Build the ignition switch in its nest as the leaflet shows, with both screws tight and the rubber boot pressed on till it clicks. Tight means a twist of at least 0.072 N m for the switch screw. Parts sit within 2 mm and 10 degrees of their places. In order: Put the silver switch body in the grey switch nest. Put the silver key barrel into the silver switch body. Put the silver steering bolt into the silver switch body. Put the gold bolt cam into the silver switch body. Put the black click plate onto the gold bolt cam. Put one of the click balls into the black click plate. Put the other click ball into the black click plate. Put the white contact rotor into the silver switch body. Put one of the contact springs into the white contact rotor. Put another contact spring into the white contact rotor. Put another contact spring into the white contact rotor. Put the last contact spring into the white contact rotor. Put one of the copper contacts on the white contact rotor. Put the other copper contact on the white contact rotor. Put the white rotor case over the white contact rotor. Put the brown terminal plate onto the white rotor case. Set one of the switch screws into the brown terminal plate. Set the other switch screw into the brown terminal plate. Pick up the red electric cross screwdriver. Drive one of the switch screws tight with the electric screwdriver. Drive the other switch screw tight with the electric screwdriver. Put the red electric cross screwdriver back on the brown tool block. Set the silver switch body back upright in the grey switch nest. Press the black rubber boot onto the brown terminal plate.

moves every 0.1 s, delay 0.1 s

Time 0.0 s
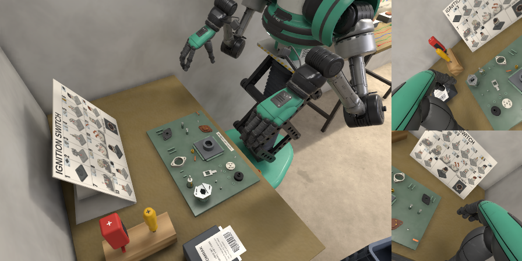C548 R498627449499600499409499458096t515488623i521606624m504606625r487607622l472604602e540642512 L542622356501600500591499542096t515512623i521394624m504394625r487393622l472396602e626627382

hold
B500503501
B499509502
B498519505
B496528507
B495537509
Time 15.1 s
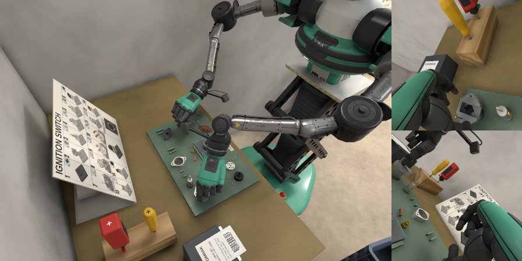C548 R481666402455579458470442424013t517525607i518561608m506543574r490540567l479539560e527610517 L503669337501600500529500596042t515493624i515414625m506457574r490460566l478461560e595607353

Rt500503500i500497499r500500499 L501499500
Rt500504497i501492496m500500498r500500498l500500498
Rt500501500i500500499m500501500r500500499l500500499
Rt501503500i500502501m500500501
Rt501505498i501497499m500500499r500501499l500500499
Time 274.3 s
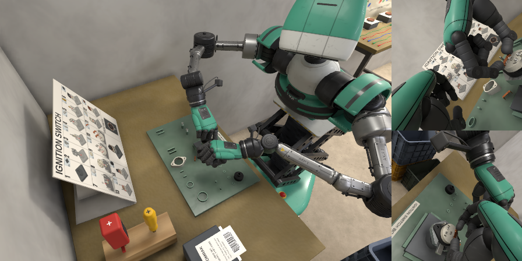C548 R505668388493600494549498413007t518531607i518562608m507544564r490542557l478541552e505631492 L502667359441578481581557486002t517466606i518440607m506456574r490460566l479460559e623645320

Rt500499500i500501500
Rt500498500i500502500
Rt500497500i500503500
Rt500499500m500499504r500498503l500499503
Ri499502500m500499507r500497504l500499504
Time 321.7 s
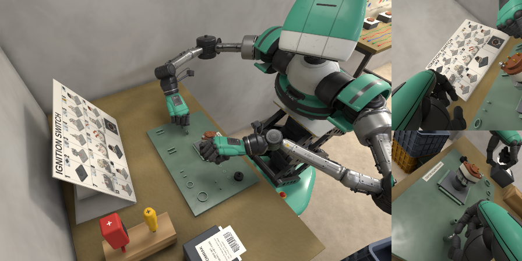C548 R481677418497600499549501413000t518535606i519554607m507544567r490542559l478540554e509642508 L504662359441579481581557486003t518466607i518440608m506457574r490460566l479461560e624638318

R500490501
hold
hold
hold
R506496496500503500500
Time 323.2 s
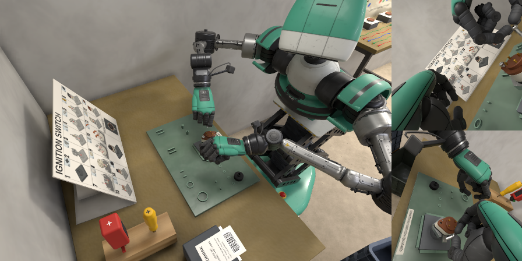C548 R507656397498600498508498400000t518535606i519554607m507544568r490542560l478540555e506633503 L504662359441579481581557486003t518466607i518440608m506457574r490460566l479461560e624638319

R514498489499506500500t500503499m500501499
R507508496
R503510499499501499500t500502499i500498499
R500508501
Rm500499501r500500501
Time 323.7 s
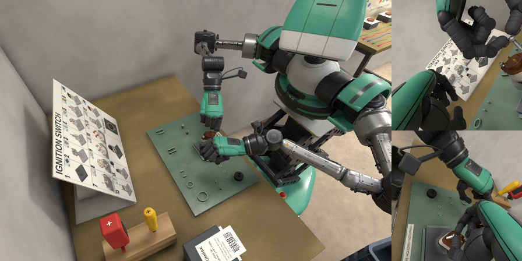C548 R513658393499600497500497400000t517535606i519554607m507545567r490542559l479540554e506632499 L504662359441579481581557486003t518466607i518440608m506457574r490460566l479461560e624638319

Rl500500501
hold
hold
R500500499502500500500
R500500499504500500500
R500500499505500500500
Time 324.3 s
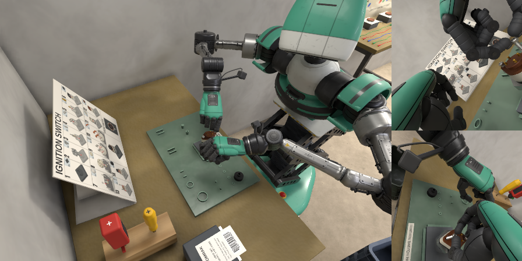C548 R513658393499600500500500400000t517535606i519554607m507544568r490542560l478540555e506632498 L504662359441579481581557486003t518466607i518440608m506457574r490460566l479461560e624637319

hold
R500501500
R500502500
R501503500
R501503500
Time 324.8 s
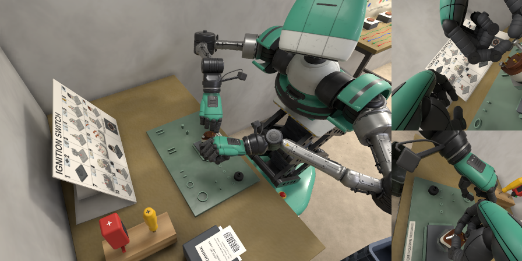C548 R513659393499600502500502400000t517535606i519554607m507544568r490542560l478540555e505632497 L504662359441579481581557486003t518466607i518440608m506457574r490460566l479461560e624637319

hold
hold
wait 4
R500504500
R500508500
R500511501
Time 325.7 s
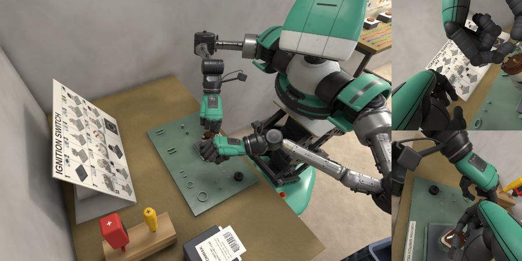C548 R513660393499600502500502400000t517535606i519554607m507544568r490542560l478540555e505633497 L504662359441579481581557486003t518466607i518440608m506457574r490460566l479461560e624637319

R500510501
R500508500
R501506500
hold
hold
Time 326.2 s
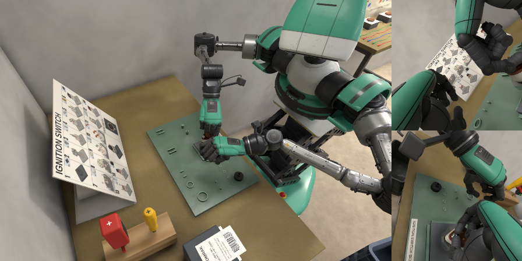C548 R513665393499600502500502400000t517535606i519554607m507544568r490542560l478540555e506634498 L504662359441579481581557486003t518466607i518440608m506457574r490460566l479461560e624637319

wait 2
Rt500501500i500499500
Rt500500501i500499500
Rt500499500i500501500
Rt500498500i500502500
Rt500497500i500503500
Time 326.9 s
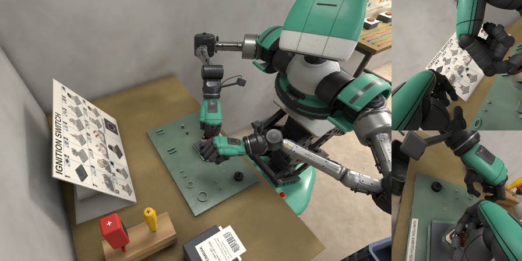C548 R513665393499600502500502400000t517535606i519555608m507544568r490542560l478540555e506634498 L504662359441579481581557486003t518466607i518440608m506457574r490460566l479461560e624637319

Ri499505500m500500501r500500501l500500501
Rt500499500m500500504r500500502l500500502
Rt500501500m500500505
Ri500501500m500500504r500500502l500500502
Rr500500502
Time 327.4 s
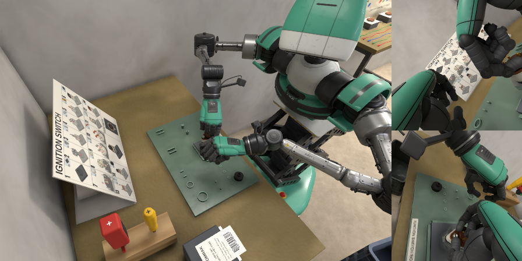C548 R513665393499600502500502400003t517533606i518560608m507543573r490542563l478540557e506634498 L504662359441579481581557486003t518466607i518440608m506457574r490460566l479461560e624637319

Rm500500502l500500502
Rr500500502
Rr500499501
R499498500r500499502l501499501 L500499499
R498492500t500502499i500497499m500500499r500499500l501499500 L499497497498502499500
R495485500t500499500i499500500m499500500r500499501l501499500 L497494493497504498500
R491485500497500502500t500502499i500498499m499500500r499500500 L495490488495506497500
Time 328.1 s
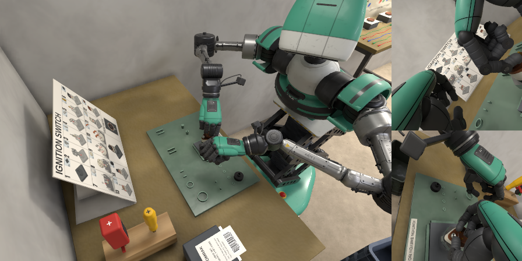C548 R512662393499600502500502400002t517534606i518559607m506543574r490540565l479539559e505633497 L503661358442579481581556482003t518466607i518440608m506457574r490460566l479461560e625636318

R485490501492500504500t500500501i500500501r500500501 L493487485493508495500
R479497503487501506500 L492484482491510494500
R473500504483501507500 L491482480490511494500
R469502503482501508500e508510530 L490481479489511495500
R467502502481501509500 L490481478488511495500e494474503
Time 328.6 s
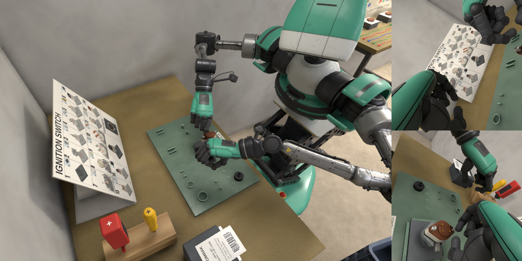C548 R500659393489597480500480402002t517534607i518559608m506543574r490540566l479539559e508637508 L499653349446581478581543461003t518466607i518440608m506457574r490460566l479461560e624626319

R466503502481501509500 L491481478488511496500
R467502503481501508500 L491481478488511497500
R469503503483501508500 L491482479488512497500
R472503502484501507500 L491482478487512498500
R478502501488501506500 L491482478487512499500
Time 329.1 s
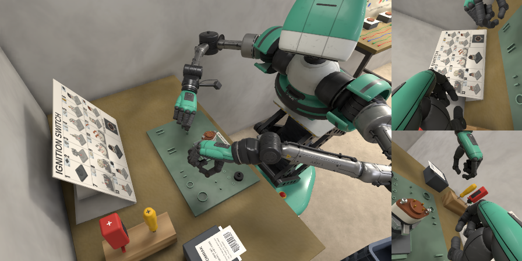C548 R483660393475584452503452413002t517534607i518559608m506543574r490540566l479539559e512642518 L495644337445579471573528437003t518466607i518440608m506457574r490460566l479461560e620619320

R485501501492501504500 L491483479487512499500
R493500501495501502500 L491482479487512500500
R497501501 L491482479487511500500
R500500500 L492482478487511501500
L492482479487511502500
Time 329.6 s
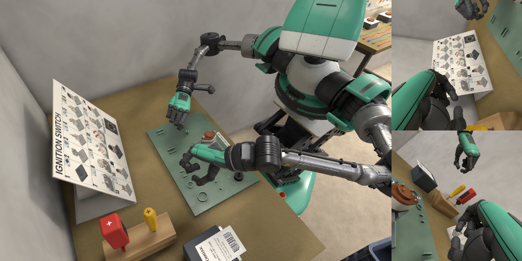C548 R479660393471579446504445417002t517534607i518559608m506543574r490540566l479539559e514644520 L490635327439572467558512419003t518466607i518440608m506457574r490460566l479461560e613619322

L493484480489511503500
L493486483490510503500
L495489487492507502500
L496492490494505502500
L498495495e498496502
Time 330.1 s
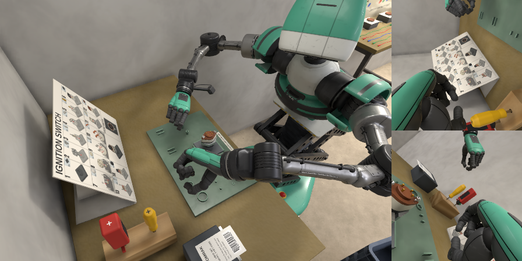C548 R479661393471579446504445417002t517534607i518559608m506543574r490540566l479539559e513644520 L486628319431564466545501411003t518466607i518440608m506457574r490460566l479461560e607619324

hold
hold
hold
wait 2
R502499501 B502500500
R504499502 B504500500
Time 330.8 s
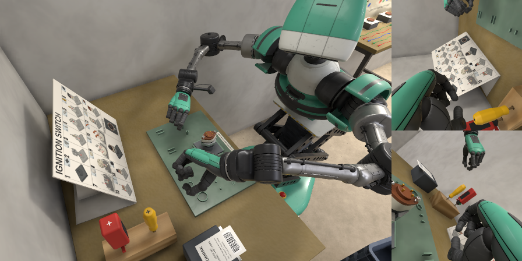C548 R479661393471579446504445417002t517534607i518559608m506543574r490540566l479539559e513644520 L486628318431564466544500410003t518466607i518440608m506457574r490460566l479461560e607618324

R505500503 B506500500
R506501504 B507500500
R508500505 B509500500
R509499506 B511500500
R511499506 B513500500
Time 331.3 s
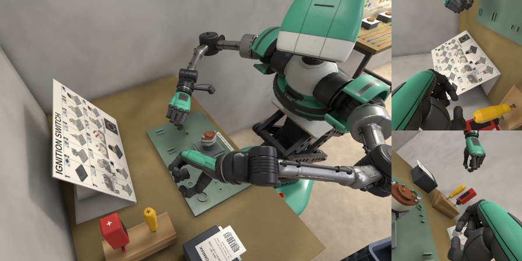C548 R479661393471579446504445417002t517534607i518559608m506543574r490540566l479539559e512644520 L483628317431564466544500410003t518466607i518440608m506457574r490460566l479461560e604618322

R512500507 B515500500
R512500507 B516500500
R513499508 B516500500
R514499508 B516500500
R515500509 B517500500
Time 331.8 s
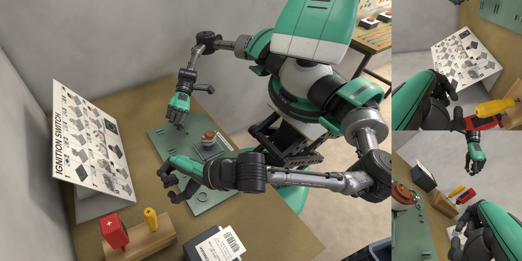C548 R479660393471579446504445417002t517534607i518559608m506543574r490540566l479539559e507643521 L476628313431564466544500410003t518466607i518440608m506457574r490460566l479461560e596618318

R515500509 B518501500
R514500508 B517501500
R514500507 B517500500
R514499508 B516500500
R513499509 B516500500
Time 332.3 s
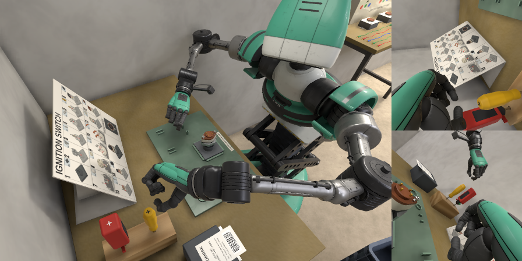C548 R479660393471579446504445417002t517534607i518559608m506543574r490540566l479539559e503641522 L469628308431564466544500410003t518466607i518440608m506457574r490460566l479461560e589618313

R512500507 B514500500
R512500506 B513500500
R510500506 B512500499
R509499505 B511500500
R507499504 B508500500
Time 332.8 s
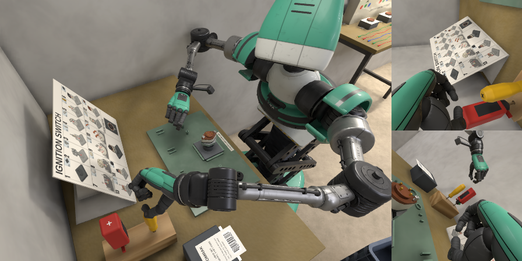C548 R478660393471579446504445417002t517534607i518559608m506543574r490540566l479539559e501640522 L463628305431564466544500410003t518466607i518440608m506457574r490460566l479461560e583618310

R505500503 B506500500
R505499503 B504500500
hold
hold
hold
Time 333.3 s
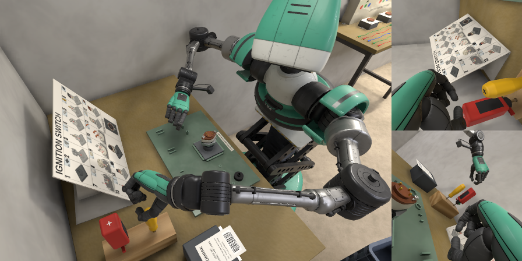C548 R478661393471579446504445417002t517534607i518559608m506543574r490540566l479539559e500639523 L461628304431564466544500410003t518466607i518440608m506457574r490460566l479461560e582618309

R501499499500498500500 L501496501
R501500497500496500500 L501494501
R501500494501493501500 L502497501
R502500492501491501500 L503503501
R502500491501490502500 L503505501
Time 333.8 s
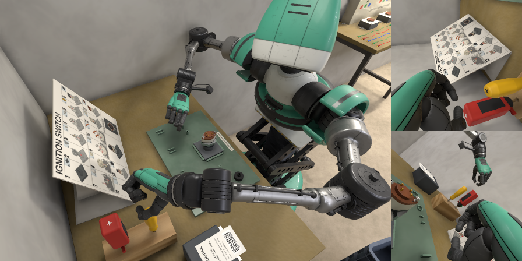C548 R479661391474579445510446417002t517534607i518559608m506543574r490540566l479539559e498640521 L462627304431564466544500410003t518466607i518440608m506457574r490460566l479461560e582618309

R502500492501491502500
R502500494501492501500
R502499496500494500500
R501499498
hold
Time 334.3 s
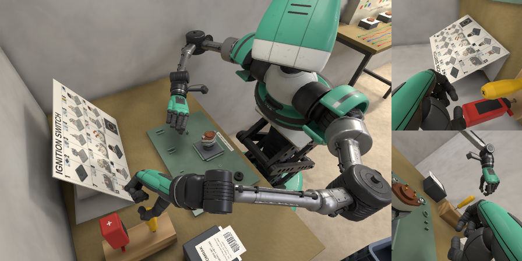C548 R480661388481580443522447418002t517534607i518559608m506543574r490540566l479539559e496641517 L462628304431564466544500410003t518466607i518440608m506457574r490460566l479461560e583619309

hold
Lt500500501i499498502
Lt500507508i499489511m500501509
Lt500524517i498474517m499489532
Lt500537515i505462512m498460546
Lt499534507i504468503m499440537
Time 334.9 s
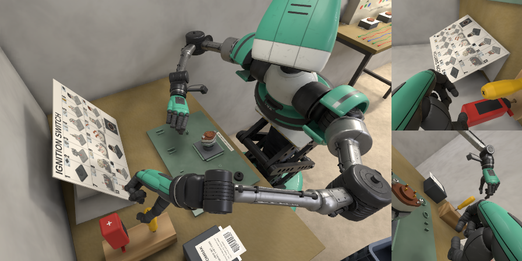C548 R480661388481580443522447419002t517534607i518559608m506543574r490540566l479539559e496641517 L462628304431564466544500410046t518490624i518412626m505445609r490460566l479461560e583619309

Lt498521500i505483499m501450516
Lt498510498i503494499m502475502
Lt498504499m502492500
Lm501497500
hold
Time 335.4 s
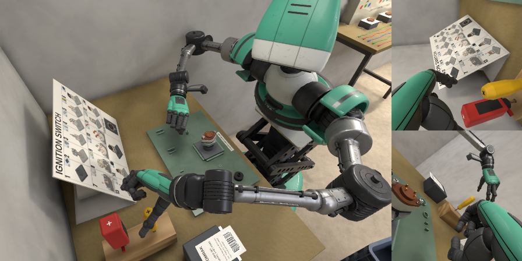C548 R480661388481580443522447419002t517534607i518559608m506543574r490540566l479539559e496641517 L462628304431564466544500410096t515512623i523397625m507394626r490460566l479461560e583619309

hold
L495504497t500495501i501505500m500506499
L490509495t500489501i500510500m500511499
L485514492t500488501i500509500m500512500
L483515491t500487500i500506498m500513500
L484515491t500490500i500507499m500506500
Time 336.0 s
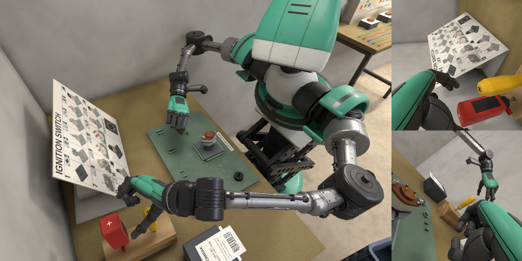C548 R480661388481580443522447418002t517534607i518559608m506543574r490540566l479539559e496641517 L458632302431564466544500410078t515500624i523408626m506406625r490460566l479461560e579620310

L487512493499500500500t500495500i500504500m500505500
L489510494i500501500m500501500
L489509494t500495500i500502500m500504500r500500499l500500499
L489509494t500498500m500502500r499500500l501500500
L490509496t500497500m500502500r500500499l501500500
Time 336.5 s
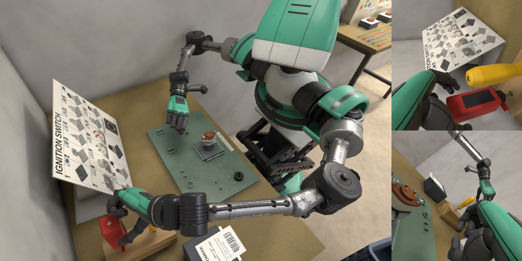C548 R480661388481580443522447418002t517534607i518559608m506543574r490540566l479539559e496641517 L450639298431564466544500410062t515491624i523414625m506414625r490460566l479461559e570623314

L494505498t500501500r500500501
L498501499
hold
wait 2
Lt500495500i500505500m500505500
hold
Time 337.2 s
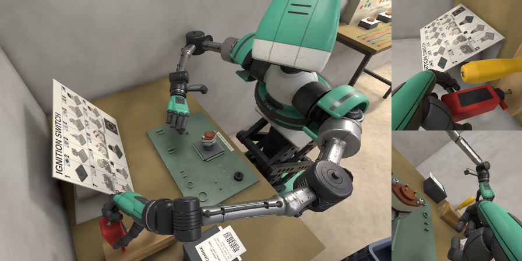C548 R480661388481580443522447419002t517534607i518559608m506543574r490540566l479539559e496641517 L449640297431564466544500410062t515491624i523414625m506414625r490460567l479461560e568624316

Li500505500m500505500
Lt500496500i500505500m500505500
Lt500496500i500505500m500505500
Lt500496500i500505500m500505500
Lt500496500i500505500m500504500
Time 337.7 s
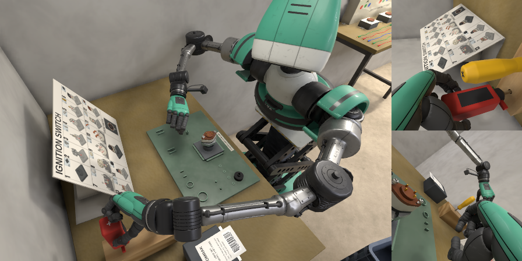C548 R480661388481580443522447419002t517534607i518559608m506543574r490540566l479539559e496641517 L449640297431564466544500410047t515485624i523423625m506423625r490460567l479461560e568624316

Lt500496500i500505500m500504500
Lt500496500i500505500m500505500
Lt499500500i501500500m500499500
Lt500487498i500506499m500505499r500500498l500500499
Lt502473493i499512497m500511496r500500497l500500497
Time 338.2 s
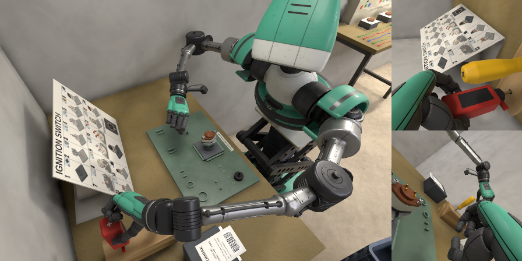C548 R480661388481580443522447419002t517534607i518559608m506543574r490540566l479539559e496641517 L449640297431564466544500410039t515481625i524427626m506427625r490460566l479461559e568624316

Lt503465488i498518495m499516494r500500497
Lm499516494r500500497l501500497
Lt503465488i498520495m499518494r500500497
Lr500500497l501500498
Lr500500497l500500498
hold
Lr500499497l500500498
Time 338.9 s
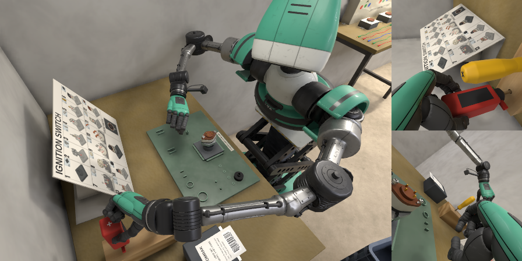C548 R480661388481580443522447419002t517534607i518559608m506543574r490540566l479539559e496641517 L449640297431564466544500410036t515479624i524428625m506428625r490460560l479461554e568624316

L500498500
L500492500
L500482500t504465488r499499499l500499499
L501467500e495482507
L502455501e490476510
L501446501r500499499l500499499e486472519
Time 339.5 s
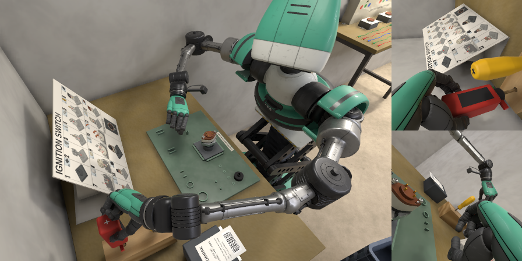C548 R480661388481580443522447418002t517534607i518559608m506543574r490540566l479539559e496641517 L449632297431564466544500410036t516479624i524428626m506428625r490459557l479460552e566618318

L502443502e482471524
L506443510e493470517
L514452520500501500500m499516494r500498499l500499500
L522466531500505500500
L529484539500509500500
